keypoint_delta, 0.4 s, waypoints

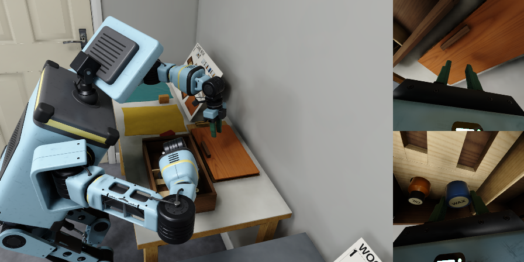R 41 868 909, 29 91 30, -72 0 70, 54. L 144 791 1121, 16 98 -11, 55 0 84, 34. Base. Camera 920, 4 58 82, 100 -7 0

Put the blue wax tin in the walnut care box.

R499509500509501491492501508 L500500500 B500500500
